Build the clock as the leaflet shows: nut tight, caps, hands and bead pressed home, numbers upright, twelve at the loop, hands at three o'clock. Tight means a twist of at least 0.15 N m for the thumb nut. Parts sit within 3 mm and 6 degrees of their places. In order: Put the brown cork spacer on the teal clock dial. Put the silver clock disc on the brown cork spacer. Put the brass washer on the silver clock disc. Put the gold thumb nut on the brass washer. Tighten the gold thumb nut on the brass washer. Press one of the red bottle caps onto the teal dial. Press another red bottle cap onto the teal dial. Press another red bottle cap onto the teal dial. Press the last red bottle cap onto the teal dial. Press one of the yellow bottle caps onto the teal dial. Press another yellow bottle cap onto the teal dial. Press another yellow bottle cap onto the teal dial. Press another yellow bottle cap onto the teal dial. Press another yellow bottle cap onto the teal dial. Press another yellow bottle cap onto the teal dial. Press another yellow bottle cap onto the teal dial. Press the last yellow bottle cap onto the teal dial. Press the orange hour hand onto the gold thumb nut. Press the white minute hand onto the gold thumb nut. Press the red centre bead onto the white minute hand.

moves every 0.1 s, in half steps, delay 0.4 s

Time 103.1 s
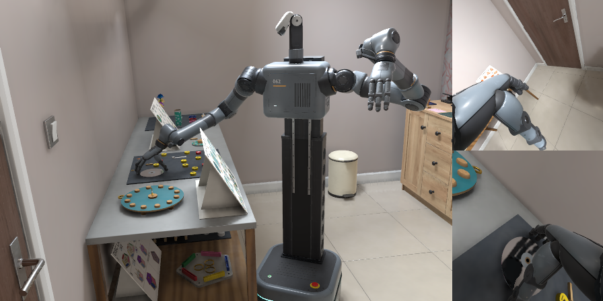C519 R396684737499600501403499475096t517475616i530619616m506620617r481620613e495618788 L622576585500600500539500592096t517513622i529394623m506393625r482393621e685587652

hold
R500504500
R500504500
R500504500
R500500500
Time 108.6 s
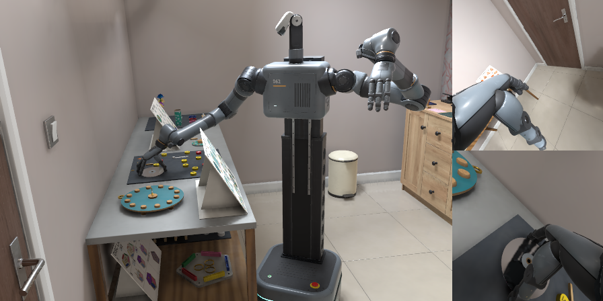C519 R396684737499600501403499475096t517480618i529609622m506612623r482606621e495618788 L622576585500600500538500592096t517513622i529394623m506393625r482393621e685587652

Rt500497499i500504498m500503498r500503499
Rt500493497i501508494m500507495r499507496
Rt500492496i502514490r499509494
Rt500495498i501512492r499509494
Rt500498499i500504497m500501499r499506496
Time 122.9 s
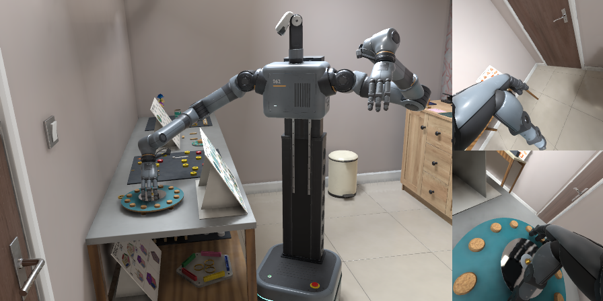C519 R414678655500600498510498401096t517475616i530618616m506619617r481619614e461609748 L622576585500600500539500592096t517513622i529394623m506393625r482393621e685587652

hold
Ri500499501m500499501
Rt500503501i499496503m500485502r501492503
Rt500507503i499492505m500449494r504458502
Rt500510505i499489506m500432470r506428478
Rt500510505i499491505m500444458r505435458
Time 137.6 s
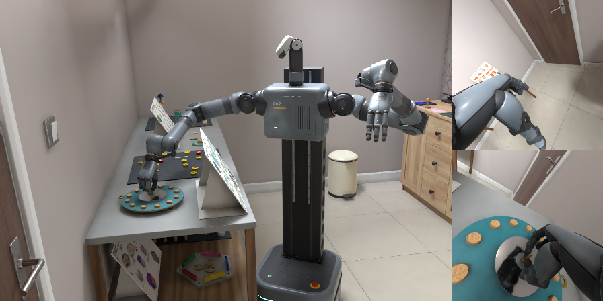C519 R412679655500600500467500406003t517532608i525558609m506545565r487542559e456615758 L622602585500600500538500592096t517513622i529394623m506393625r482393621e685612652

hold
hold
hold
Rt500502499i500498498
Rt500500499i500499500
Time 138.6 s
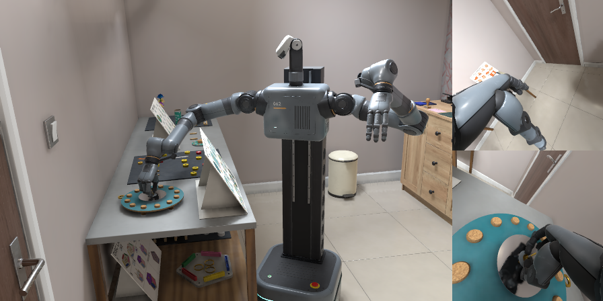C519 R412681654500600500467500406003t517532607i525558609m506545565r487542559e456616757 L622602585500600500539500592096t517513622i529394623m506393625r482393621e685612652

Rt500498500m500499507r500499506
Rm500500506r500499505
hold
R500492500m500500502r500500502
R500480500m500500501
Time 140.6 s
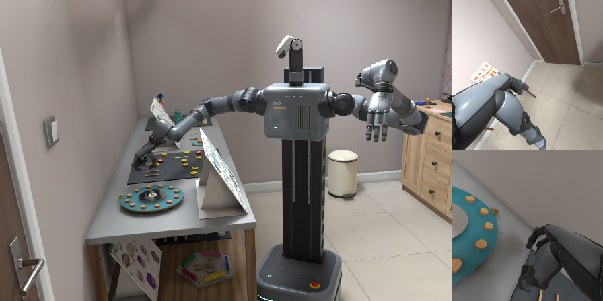C519 R394670710500600500400500492021t517520607i526573609m506544575r487541566e472615786 L622602585500600500539500592096t517513622i529394623m506393625r482393621e685612652

R463518620502572500500e498514492
R461520620502572500500e491516484
R463522620502572500500e483514477
R465522618502572500500e479512471
R465522616502570500500e472510461
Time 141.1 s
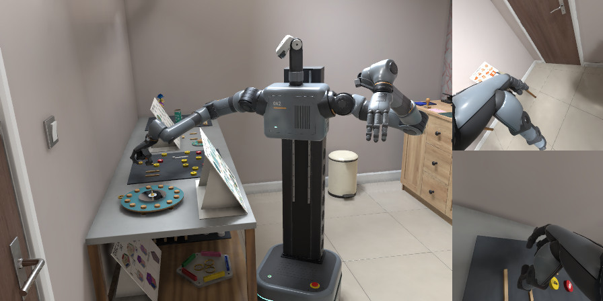C519 R384673739500600499413501549021t517520607i526573609m506544575r487541566e475618788 L622602585500600500539500592096t517513622i529394623m506393625r482393621e685612652

R469520603502562500500
R474520587502552500500
R483520563500538500500
R490516538500524500500
R495512520502512500500
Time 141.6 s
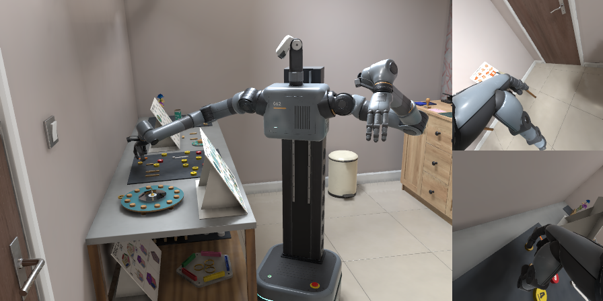C519 R374678770500600499460500591021t517520607i526573609m506544575r487541566e470621781 L622602585500600500538500592096t517513622i529394623m506393625r482393621e685612652

hold
hold
hold
hold
hold
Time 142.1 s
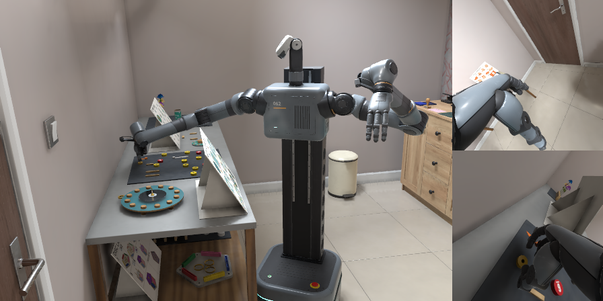C519 R370682782500600500484500599021t517520607i526573609m506544575r487541566e465623772 L622602585500600500539500592096t517513622i529394623m506393625r482393621e685612652

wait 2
R504508498
R506516498
R504522498
R500522498t500502500i500498500
R500518500i500497499
R500514500i500498500
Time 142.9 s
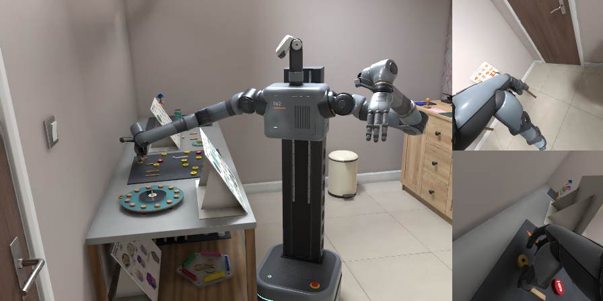C519 R371684782500600500484500599021t517520607i526573609m506544575r487541566e465623772 L622602585500600500539500592096t517513622i529394623m506393625r482393621e685612652

R500508500t500504500i499495500
hold
Ri499495500
Rt500502500i499495500
Rt500502500i500495500
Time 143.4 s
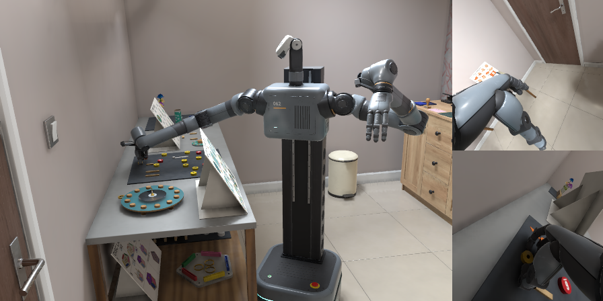C519 R371688782500600500484500599018t517522607i526570609m506544575r487541566e465625770 L622602585500600500539500592096t517513622i529394623m506393625r482393621e685612652

Rt500499500i500499500
Rt501501499i500498498m500500499r500500499
Rt501504498i500496497m500500497r500500497
Rt501505498
Rt500506498i499494498m500500497r500500497
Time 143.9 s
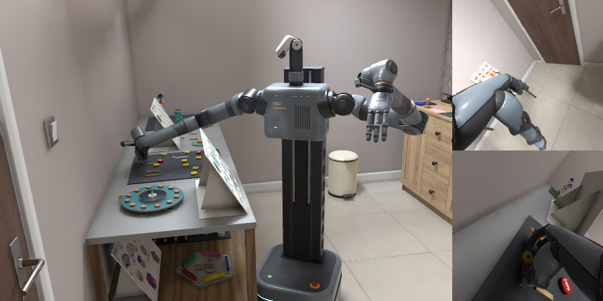C519 R371688782500600500484500599012t517525608i526564609m506544575r487541566e465625770 L622602585500600500539500592096t517513622i529394623m506393625r482393621e685612652

R502494500t500505499m500500497r500500497
R502486496500498500500m500500497
R507468476498482500500m500500497r500500497
R516450451498460500500
R525454425500438500500m500500497r500500497e539474570
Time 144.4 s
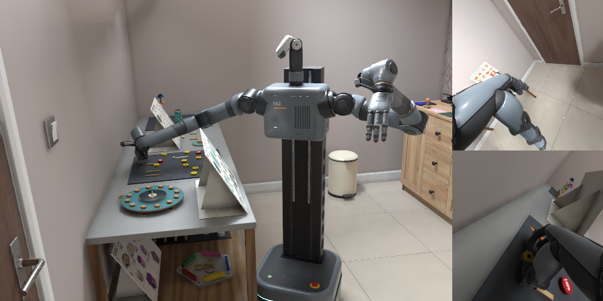C519 R371688781500600500484500599011t517527607i526564608m506544571r487541563e465625770 L622602585500600500538500592096t517513622i529394623m506393625r482393621e685612652

R530468405500424500500
R533480394500416500500
R531484393500414500500m500500497r500501498
R531486395500414498500e523480531
R531484395498414498500e517476525
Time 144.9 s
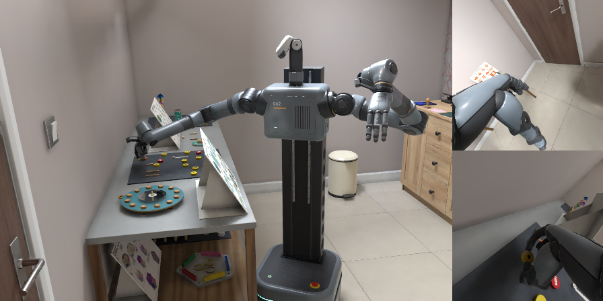C519 R375679769500600500452500587011t516527607i526564609m506544567r487541559e470622781 L622602585500600500539500592096t517513622i529394623m506393625r482393621e685612652

R533484394498416498500m500501499r500502499e513482517
R533484392498414500500e504480510
R531488391498414500500e498488502
R531490393498416498500e492502492
R531488393498414498500e481496485
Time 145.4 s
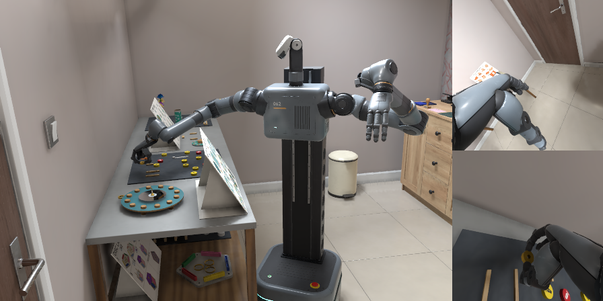C519 R385674738501600500402501521011t516527607i526564609m506544564r487542557e479616792 L622602585500600500538500592096t517513622i529394623m506393625r482393621e685612652

R529488395498414500500
R529488393498414500500
R529488393500416500500
R531490393500414500500
R529490393498416498500
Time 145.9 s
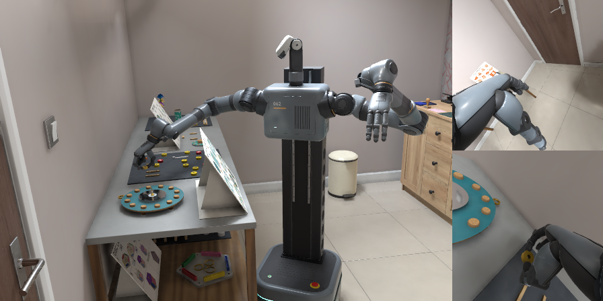C519 R393671713501600501412501452011t516527607i526564609m506545563r486543556e477614791 L622602585500600500539500592096t517513622i529394623m506393625r482393621e685612652

R529490395498418498500
R528490401498422500500
R526492405498424500500
R526496407498426498500
R524502413500432498500
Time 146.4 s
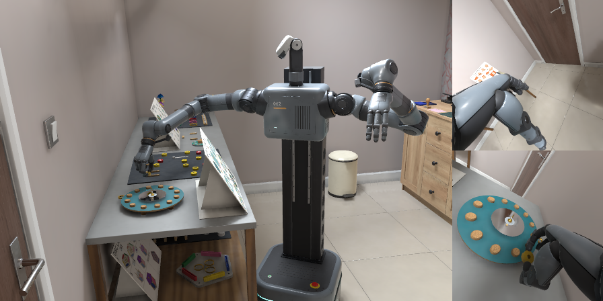C519 R402669685501600501471501404011t516527607i526564609m506545563r486543556e464607778 L622602585500600500538501592096t517513622i529394623m506393625r482393621e685612652

R523508425500442500500
R518510445498456502500
R512512465498472500500
R505508484500488500500
hold
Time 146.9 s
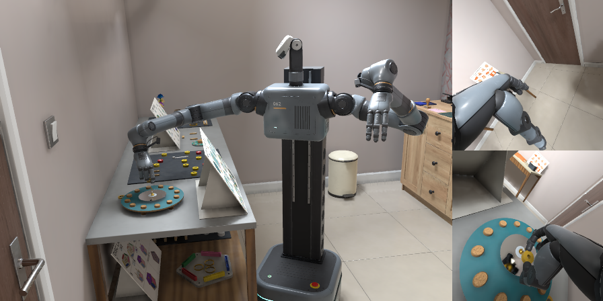C519 R410669659501600501541501409011t516527607i526564609m506545563r486543556e453616747 L622602585500600500538500592096t517513622i529394623m506393625r482393621e685612652

hold
Rt502505498
hold
R500500500
hold
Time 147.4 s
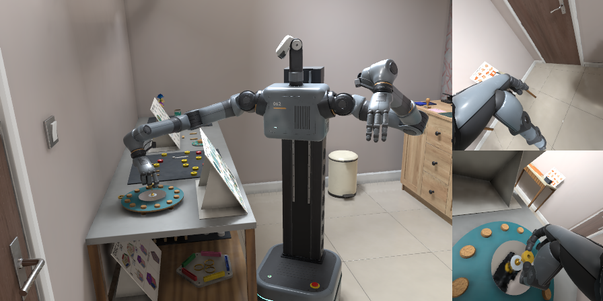C519 R411671654500600501552501415011t516527607i526564609m506545563r486543556e453619739 L622602585500600500538500592096t517513622i529394623m506393625r482393621e685612652

hold
hold
Re494478502
Re490460504
Re490452504
Re492454502
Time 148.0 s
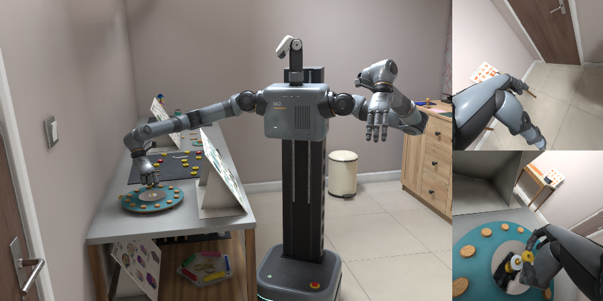C519 R411671654500600501552501414011t517527607i526564609m506545563r486543556e453619739 L622602585500600500539500592096t517513622i529394623m506393625r482393621e685612652

Re494460498
Re494462492
Re496464494
hold
R500498500
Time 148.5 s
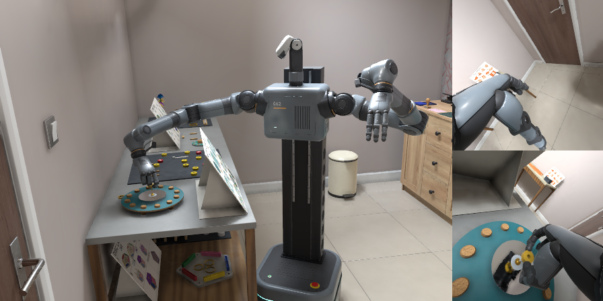C519 R412671654500600501552501415011t517527607i526564609m506545563r486543556e451610740 L622602585500600500539500592096t517513622i529394623m506393625r482393621e685612652

hold
hold
hold
R502502500
R504504500498498502500
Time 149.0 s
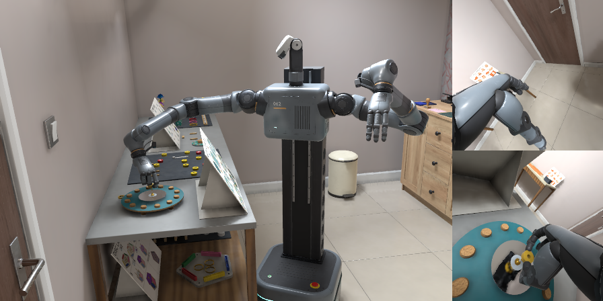C519 R412671654500600501552501414011t517527607i526564609m506545563r486543556e450603739 L622602585500600500538500592096t517513622i529394623m506393625r482393621e685612652

R504506500
R500508500
R500510500
R500510500
R500510500
R500510500
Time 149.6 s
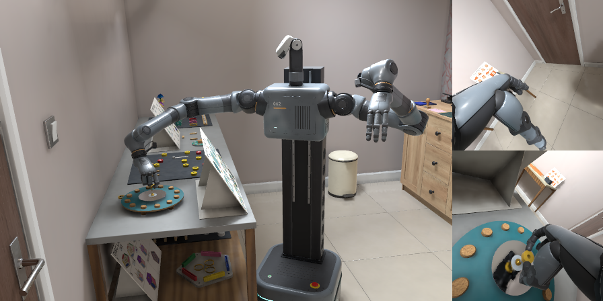C519 R412672654499600500553500415011t517527607i526564609m506545563r486543556e450604739 L622602585500600500539500592096t517513622i529394623m506393625r482393621e685612652

R500510500
R500512500
R500512500
R500510500
R500510500
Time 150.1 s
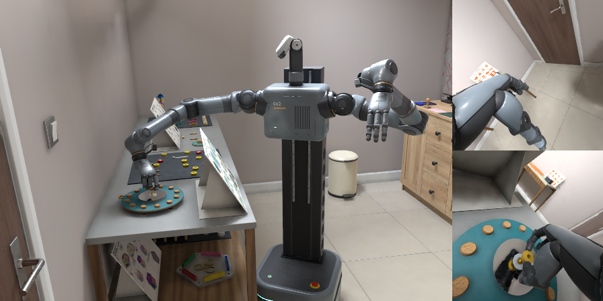C519 R412675654499600500553500415011t517527607i526564609m506545563r486543556e450605739 L622602585500600500539500592096t517513622i529394623m506393625r482393621e685612652

R500510500
R500510500
R500512500
hold
R500504500
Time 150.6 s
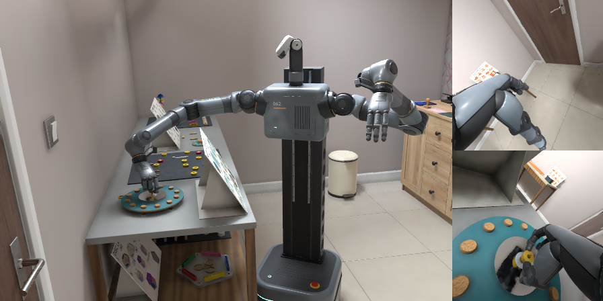C519 R412678654499600500553500415011t517527607i526564609m506545563r486543556e451607738 L622602585500600500539500592096t517513622i529394623m506393625r482393621e685612652

hold
hold
R498502502500546500500e500462536
R498502502500586500500
R500500502498584502500
R500500502498564502500
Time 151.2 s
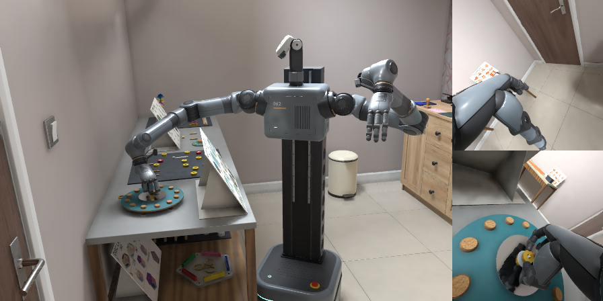C519 R412680654499600500553500415011t517527607i526564609m506545563r486543556e451608738 L622602585500600500538500592096t517513622i529394623m506393625r482393621e685612652

R500500500498556500500
R500500500498554500500
R500500500498552500500
R502500500500552500500
R502500498500552500500e503514514
